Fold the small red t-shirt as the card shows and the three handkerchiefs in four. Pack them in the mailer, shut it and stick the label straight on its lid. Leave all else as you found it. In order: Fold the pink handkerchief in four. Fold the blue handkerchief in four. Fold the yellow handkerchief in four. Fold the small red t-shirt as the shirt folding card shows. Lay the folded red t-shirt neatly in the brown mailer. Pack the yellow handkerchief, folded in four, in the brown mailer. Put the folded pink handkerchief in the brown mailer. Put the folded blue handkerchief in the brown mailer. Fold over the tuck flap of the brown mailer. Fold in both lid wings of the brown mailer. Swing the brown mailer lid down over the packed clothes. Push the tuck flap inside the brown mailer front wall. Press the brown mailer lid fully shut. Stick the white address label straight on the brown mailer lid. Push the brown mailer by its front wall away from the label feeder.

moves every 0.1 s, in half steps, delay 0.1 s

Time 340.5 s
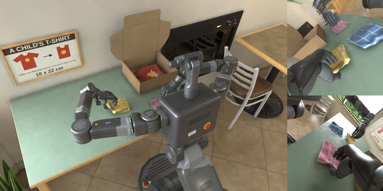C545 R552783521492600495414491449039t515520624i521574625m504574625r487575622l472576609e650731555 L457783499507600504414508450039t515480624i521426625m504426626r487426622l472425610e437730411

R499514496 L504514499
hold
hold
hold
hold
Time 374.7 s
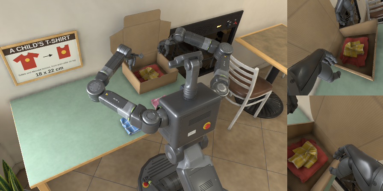C545 R544743600500600500422500562034t515524624i521572625m504573625r487572622l473574609e637710559 L491744559501600503478503403030t515475624i521431625m504431625r487429622l472428609e448714468

R507498502500480500500t500503500i500498500m500499500 L552504508498482501500e523480530
R506498500500484500500t500496501i500500501r500499500 L556508510498480501500r500501500l500501500
R504496499500486500500m500498500 L560510514497480500500t500496500i500502500m500502500
R504498499500486500500i500499500l500499500 L561512516497480500500t500499500i500501500m500501500
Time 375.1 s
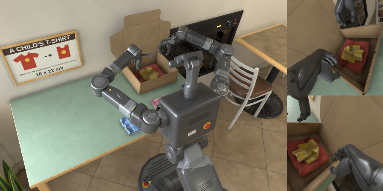C545 R546743601500600500413500549031t515526624i521571626m504572625r488571622l473574609e638711559 L503746562500600502492502400031t515476624i521431625m504431625r487430622l472428609e454711475

R503498500500486500500 L563514517500478500500t500498500i500502500m500501500
R503498500500488500500 L558516515500478500500t500501500i500501500
R500498497500488500500m500499500 L553518515497480500500i500499500
R500498497500488500500 L546518513497482500500i500499500
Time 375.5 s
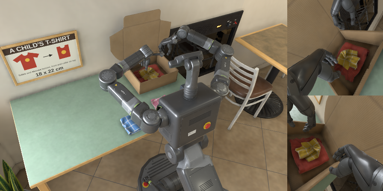C545 R547743601500600500409500541032t515524625i521570625m504571625r488571622l473573610e637712560 L516749566500600501508501400027t515474624i521433625m504432625r487431622l472428609e463710485

R500496497500492500500 L543522513500484500500e539500532
L538526510500486500500t500501500r500501500l501501500e535502528
L533528511500488500500t500500501e534508526
L533532511500488500500e532516525
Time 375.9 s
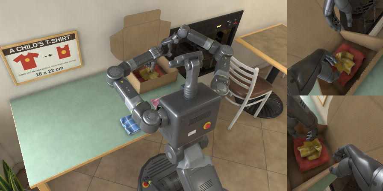C545 R547743601500600500407500536031t515524625i521570625m504570625r488571622l473573610e637713560 L525755569500600500519500402029t515475624i521432625m504432625r487431622l472429609e471711492

L529536509500488500500t500499500e530518522
L525536507502490499500e528516520
L521534506503490500500
L515534502500490500500i500501500
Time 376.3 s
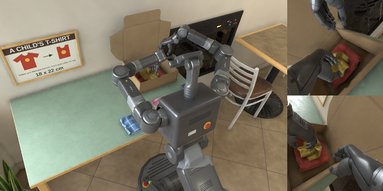C545 R547743601500600500407500536031t515524625i521570625m504570625r488571622l473573610e637712560 L531763571500600500527500404028t515474624i521432625m504432625r487432622l473429609e477714496

L508530501
L504526499500496500500
L502524499
L502524499
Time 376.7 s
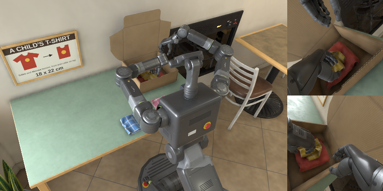C545 R547743601500600500407500536031t515524625i521570625m504570625r488571622l473573610e637712560 L533770572500600500532500405027t515474624i521432625m504432625r487432622l473429609e479718498

L500522500
L499520498
L500518497
L500516497
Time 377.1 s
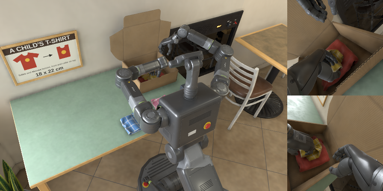C545 R547743601500600500407500536031t515524625i521570625m504570625r488571622l473573610e637712560 L533775572500600500532500405027t515474624i521432625m504432625r487432622l473429609e479721498

L500514497
L500514497
hold
hold
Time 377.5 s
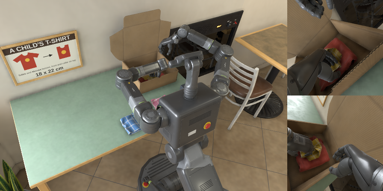C545 R547743601500600500407500536031t515524625i521570625m504570625r488571622l473573610e637713560 L533778572500600500532500405027t515474624i521432625m504432625r487432622l473429609e479723498

hold
hold
R497498497
R496498495 L496498495
hold
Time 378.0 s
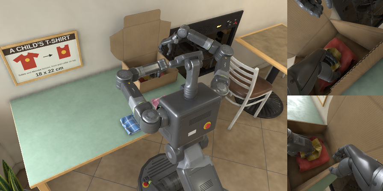C545 R546743601500600500407500536031t515524625i521570625m504570625r488571622l473573610e637713560 L533778572500600500532500405027t515474624i521432625m504432625r487432622l473429609e479722498

R499498496
L499496498
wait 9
L502500499
L503502497
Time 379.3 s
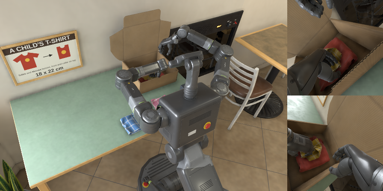C545 R546743601500600500407500536031t515524625i521570625m504570625r488571622l473573610e637713560 L533778572500600500532500405027t515474624i521432625m504432625r487432622l473429609e479723498

L503504497
L502502499t500498500i500503500m500503500r500503500l500502500
L500500500i500501500m500501500r500506500l500506500
L500498500t500493498i500504499m500502499r500506500l500506500
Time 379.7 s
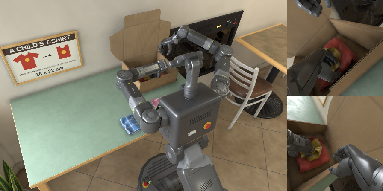C545 R546743601500600500407500536031t515524625i521570625m504570625r488571622l473573610e637713560 L533779573500600500532500405025t515473624i521434625m504433625r487433622l473431609e480723498

L498498501t500497500i500504500m500505500l500503500
L498498501t500497500i500504500r500504500l500505500
L498498501t500499501i500503500m500504500r500504500
L498498501t500497501i500505500m500505500r500506500l500505500
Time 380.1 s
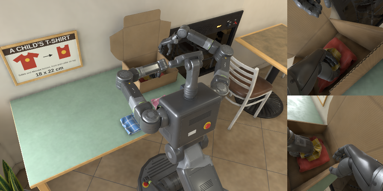C545 R546743601500600500407500536031t515524625i521570625m504570625r488571622l473573610e637713560 L533779573500600500532500405016t515469624i521438625m504438625r487439622l473437609e480723498

L498496501t500497500m500505500r500506500l500505500
L498496501t500495500i500504500m500505500r500506500l500505500
L497498503t500495500i500505500m500505500r500506500l500505500
Lt500495500i500505500m500505500r500506500l500505500e504494502
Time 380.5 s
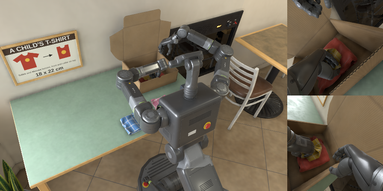C545 R546743601500600500407500536031t515524625i521570625m504570625r488571622l473573610e637713560 L533779574500600500532500405007t515465624i521443625m504444625r487447622l472443609e480723498

L499498498t500495500i500505500m500505500r500506499l500505500
Lt500495500i500505500m500506500l500505500
Lt500495500i500505500m500506500
Lt500494500i500506499
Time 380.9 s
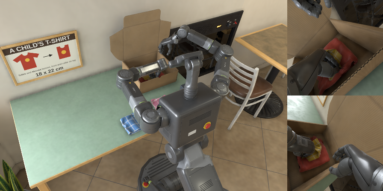C545 R546743601500600500407500536031t515524625i521570625m504570625r488571622l473573610e637712560 L533779574500600500532500405000t515461625i521448626m504450626r487453621l472450609e481722499

Lt500493499
Li500502500
Lt501489496i499504498m501504497
Lt502483494i499508497m501506497
